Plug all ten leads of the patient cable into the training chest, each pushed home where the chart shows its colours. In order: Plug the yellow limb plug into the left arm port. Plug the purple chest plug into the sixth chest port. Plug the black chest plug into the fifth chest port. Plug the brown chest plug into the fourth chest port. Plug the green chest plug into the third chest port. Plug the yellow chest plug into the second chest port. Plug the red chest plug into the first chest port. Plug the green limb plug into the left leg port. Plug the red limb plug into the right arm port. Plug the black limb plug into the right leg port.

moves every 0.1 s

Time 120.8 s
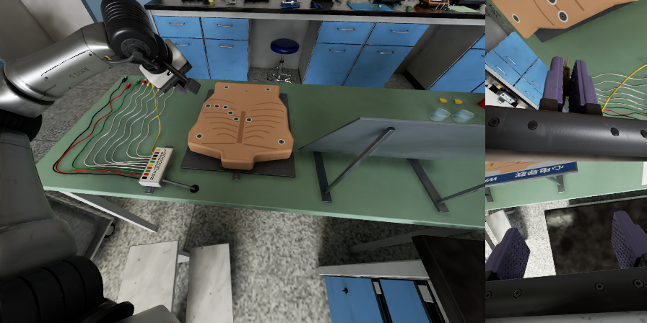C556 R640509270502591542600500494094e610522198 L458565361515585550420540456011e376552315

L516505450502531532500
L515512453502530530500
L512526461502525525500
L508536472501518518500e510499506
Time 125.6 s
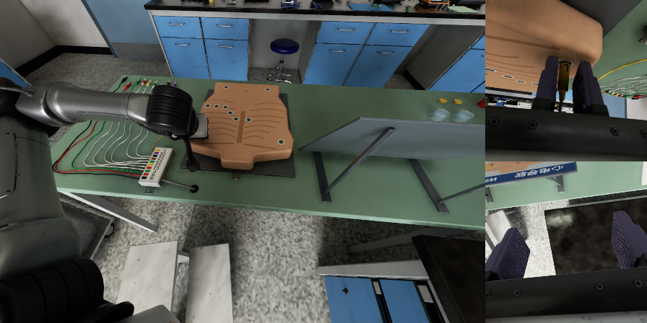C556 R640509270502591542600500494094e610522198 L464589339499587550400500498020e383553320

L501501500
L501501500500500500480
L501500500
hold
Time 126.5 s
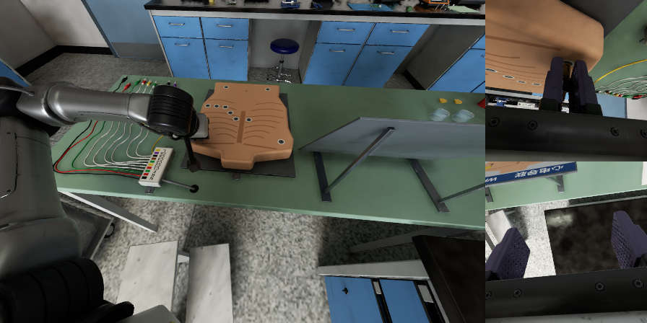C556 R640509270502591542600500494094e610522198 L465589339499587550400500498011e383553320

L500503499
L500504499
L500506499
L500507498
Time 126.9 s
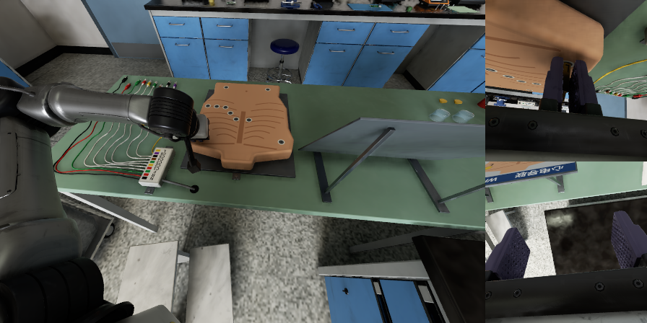C556 R640509270502591542600500494094e610522198 L465589338499586551400501497011e384553320

L500508498
hold
hold
L500505498498500501510
L500502499498500501509e500497500
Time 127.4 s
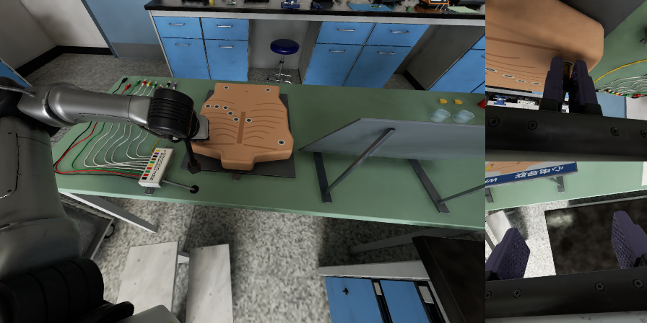C556 R640509270502591542600500494094e610522197 L465589338499586551400500497011e384553320

L500501499e498495499
L500498498e498496499
L500485496
L500468495
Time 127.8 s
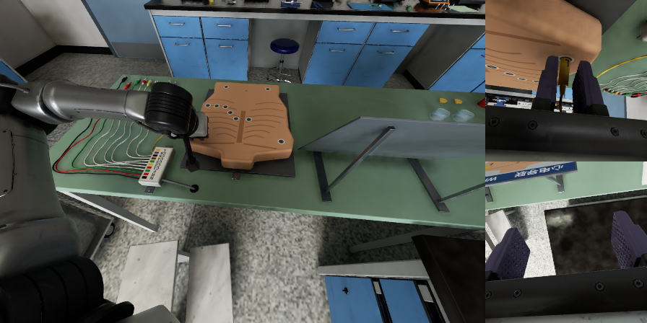C556 R640509270502591542600500494094e610522198 L465586337499587550400500497020e384551320

L498451496500497497500
L495443501500492492500
L489455517500483483500
L484474534501475475500
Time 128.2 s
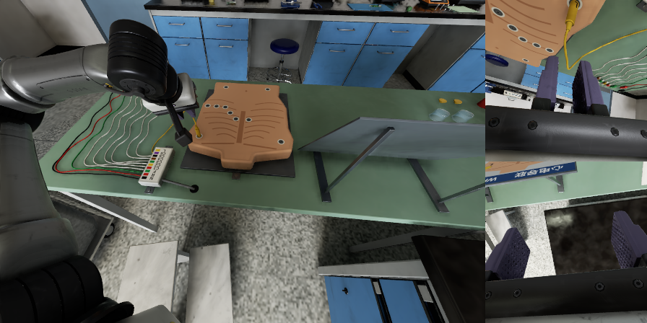C556 R640509270502591542600500494094e610522198 L462566341505586550403517481020e382547318

L481490545501470470500
L481498548501469470500
L480502549501469470500e480515487
L480501549502469469500
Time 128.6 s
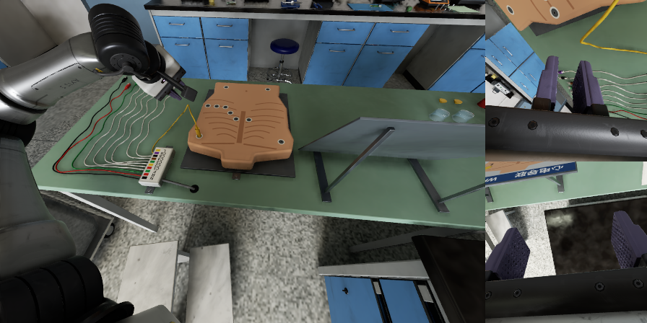C556 R640509270502591542600500494094e610522198 L454565360518581556435552445020e373554313

L480501549502469469500
L480502549502469470500
L479501549502469470500
L479501549502469469500
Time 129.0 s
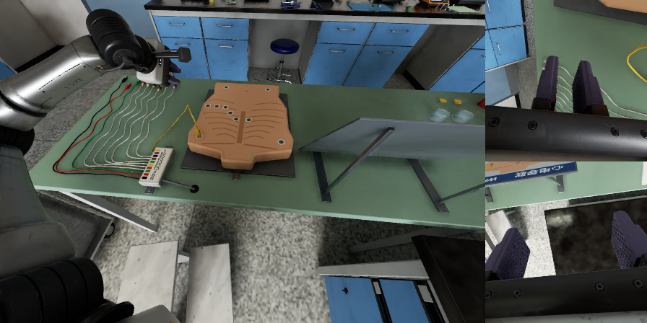C556 R640509270502591542600500494094e610522198 L445565380523571567491570429020e369559310

L479501549502470469500
L478501549502469469500
L478501549501469470500
L478501549501469470500
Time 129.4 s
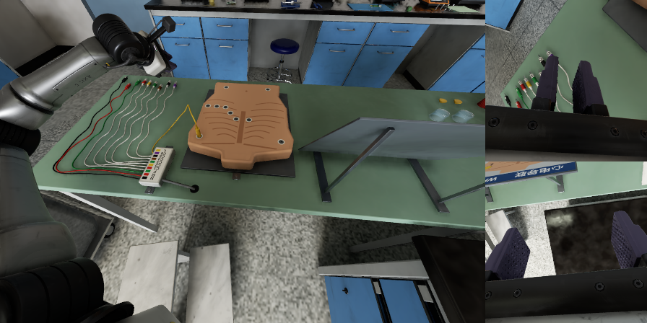C556 R640509270502591542600500494094e610522198 L436565400520560577550561439020e369560311

L478502549502469470500
L478503549502469470500e514495511
L478508548502469470500e517495513
L478513547502470470500e521500517
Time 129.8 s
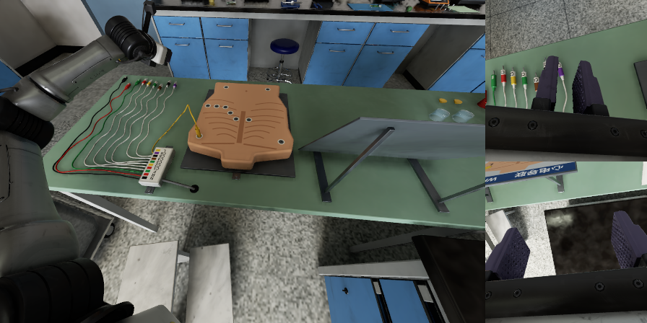C556 R640509270502591542600500494094e610522198 L427567420508552585591530472020e375559316

L479529544501471472500e522507517
L481543539501475475500e521512516
L486552526501483483500e514515511
L492551513501491492500e506514504
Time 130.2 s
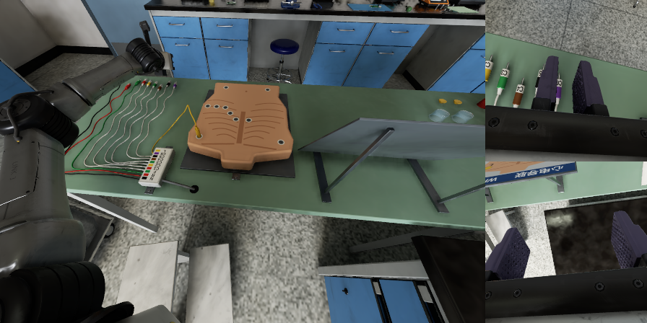C556 R640509270502591542600500494094e610522197 L420584434498551586600501501020e383563321

L497541503501496497500e502511502
L499528500
L500514500500500500500
hold
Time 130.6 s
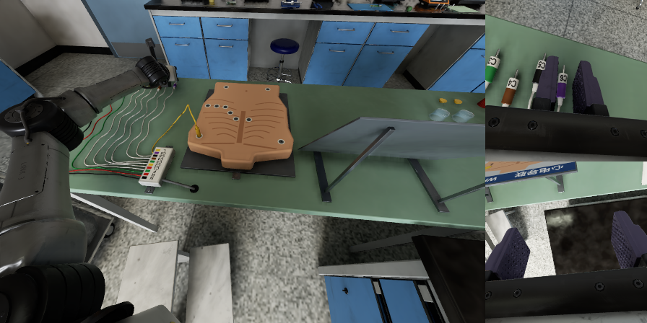C556 R640509270502591542600500494094e610522198 L420594434497550586600500504020e383566322

hold
hold
L501509499
L501516498
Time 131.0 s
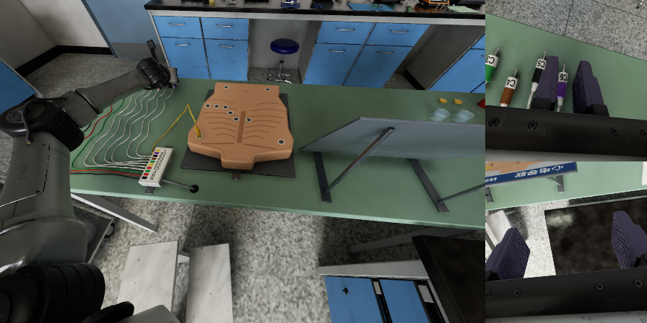C556 R640509270502591542600500494094e610522198 L420596434497551586600500504020e383567322

L501519497
L501517497
L501512498
L500507499500501500480
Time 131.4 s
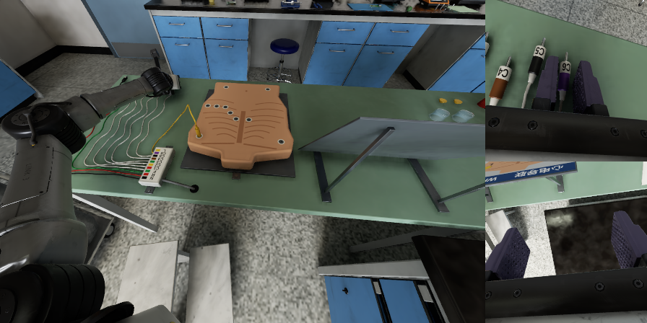C556 R640509270502591542600500494094e610522198 L420602433497550586600500503020e383569322

L500503500
hold
hold
hold
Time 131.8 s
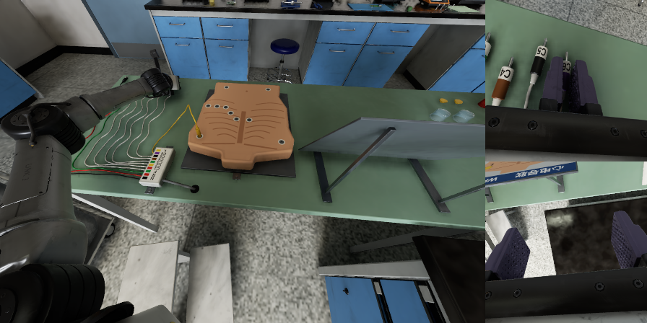C556 R640509270502591542600500494094e610522198 L420602433498550587600500503011e383569322

hold
L502500500
L503487499
L505470497
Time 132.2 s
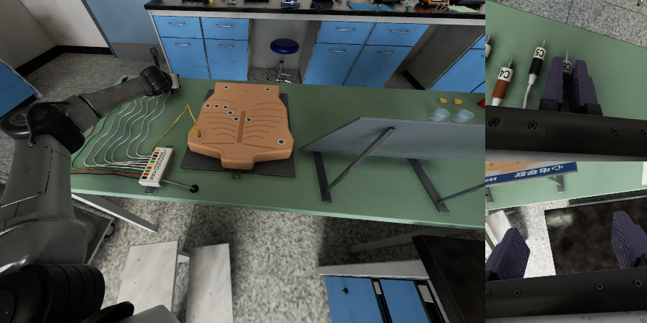C556 R640509270502591542600500494094e610522198 L420599433498550586600500503011e383569322

L507451494499503503500
L509441490499507508500e496480497
L516442482498515516500
L522450476496523523500
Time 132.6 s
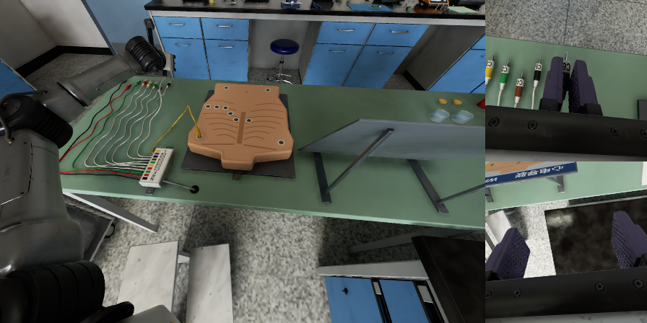C556 R640509270502591542600500494094e610523197 L426577427502552585598515488011e381562320

L526465472495528528500
L527476471495530530500
L526486472495531530500
L525491473494531530500
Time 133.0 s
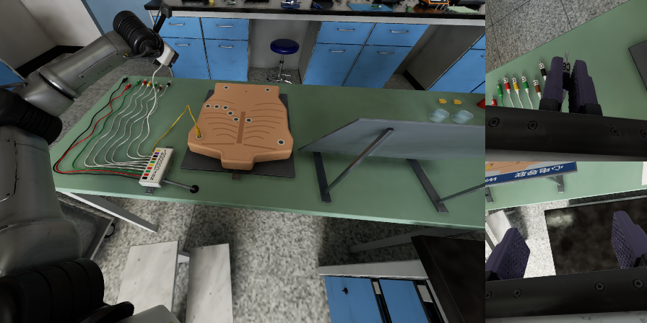C556 R640509270502591542600500494094e610523197 L436567416513562578570550449011e379558318

L525495473494531530500
L525498473495531531500e506489502
L524499473495530530500e507488502
L522500472494530530500
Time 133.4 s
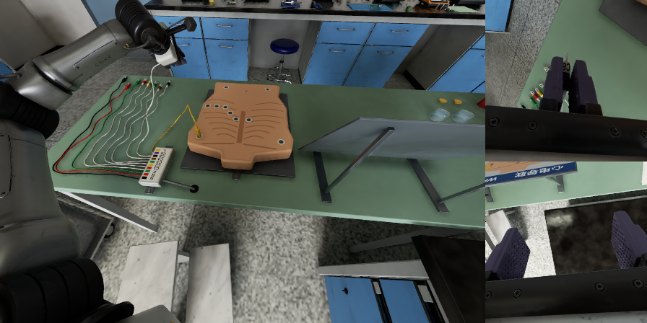C556 R640509270502591542600500494094e610522198 L446566404515573566517564425011e381553319

L522500472494530530500
L522500473495530531500
L522500474495530530500
L522500473494531530500
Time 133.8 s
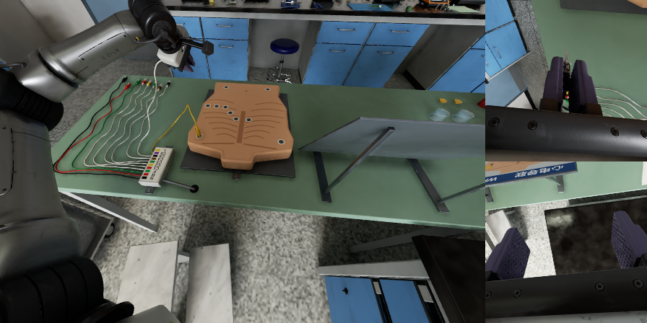C556 R640509270502591542600500494094e610522198 L455566393507583555457553427011e386549321

L521500473494530530500
L521502473495530530500e519484506
L521510474495530530500e519487506
L520518475495529529500e519490506
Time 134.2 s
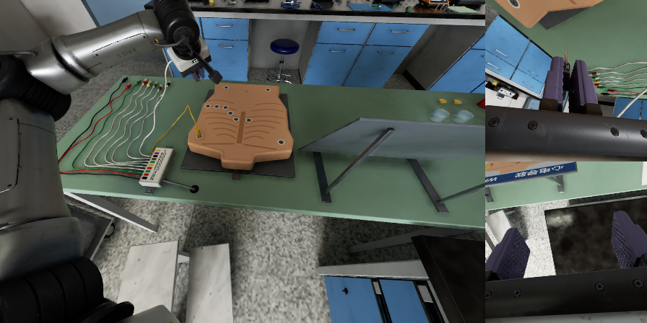C556 R640509270502591542600500494094e610522197 L463568382493587549414520453011e394544324

L516531480496523524500
L511538486497516516500
L505536493498508508500
L502525497
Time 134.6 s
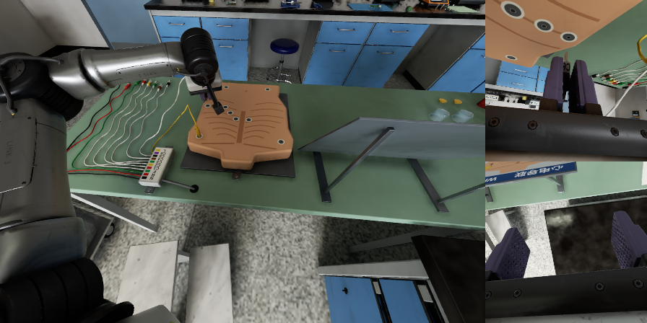C556 R640509270502591542600500494094e610522198 L467582377485586548404500471011e398545326

L500513500500501500500
hold
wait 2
L500501500
L499502500
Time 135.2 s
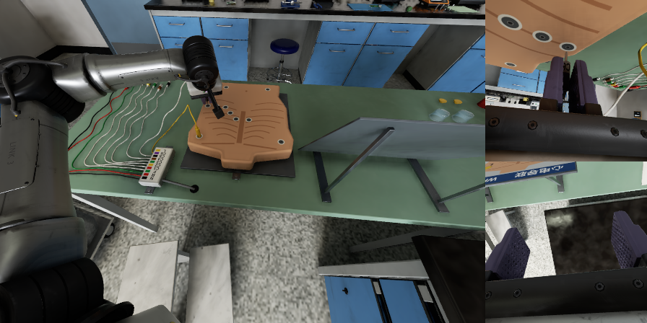C556 R640509270502591542600500494094e610522198 L467584377485586548404500471011e397547326

L499505500
L499507500
L500509500
L500509500
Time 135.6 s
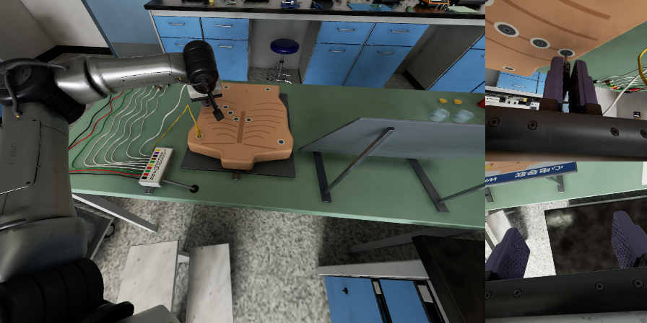C556 R640509270502591542600500494094e610522198 L467586377485586548404500471011e397548326

L500510499
L500512499
L500512498
L500513498
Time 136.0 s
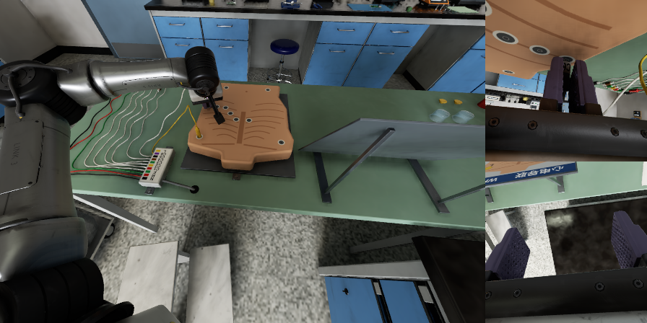C556 R640509270502591542600500494094e610522197 L467589377485586550404500471011e397549326

L500512498
hold
hold
L500505498498500500510
L499502499498500500509
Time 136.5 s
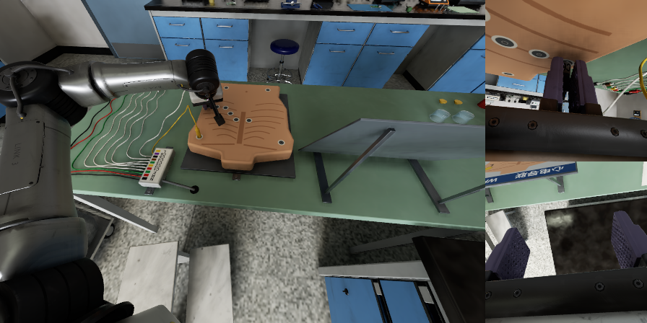C556 R640509270502591542600500494094e610522197 L467589377485586550404500471011e397549326

hold
L500499498
L501484497
L501467495499499499500
